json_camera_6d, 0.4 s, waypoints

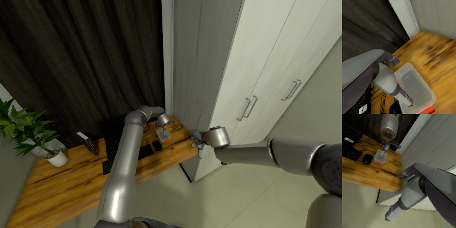R 150 194 675, 0 80 60, -16 -60 79, 106, tips 16 -12 136, 28 115 137, 6 116 138, -18 116 134. L -76 141 1010, 0 79 61, 38 57 -73, 106, tips 17 12 136, 28 -115 137, 5 -117 138, -18 -116 134. Camera 803, 0 -80 -61
{"right": {"position": [0.150, 0.194, 0.675], "rotation": [-0.988, 0.094, -0.124, -0.155, -0.598, 0.787], "gripper": 0.106, "thumb": [0.016, -0.012, 0.136], "index": [0.028, 0.115, 0.137], "middle": [0.006, 0.116, 0.138], "ring": [-0.018, 0.116, 0.134]}, "left": {"position": [-0.076, 0.141, 1.010], "rotation": [0.924, -0.235, 0.300, 0.382, 0.567, -0.730], "gripper": 0.106, "thumb": [0.017, 0.012, 0.136], "index": [0.028, -0.115, 0.137], "middle": [0.005, -0.117, 0.138], "ring": [-0.018, -0.116, 0.134]}}

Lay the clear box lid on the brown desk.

{"right": {"position": [0.150, 0.194, 0.675], "rotation": [-0.988, 0.094, -0.124, -0.155, -0.598, 0.786], "gripper": 0.106, "thumb": [0.016, -0.012, 0.136], "index": [0.028, 0.115, 0.137], "middle": [0.006, 0.116, 0.138], "ring": [-0.018, 0.116, 0.134]}, "left": {"position": [-0.072, 0.143, 1.003], "rotation": [0.996, 0.008, -0.084, -0.064, 0.716, -0.695], "gripper": 0.106, "thumb": [0.017, 0.012, 0.136], "index": [0.028, -0.116, 0.137], "middle": [0.005, -0.116, 0.138], "ring": [-0.018, -0.116, 0.134]}}
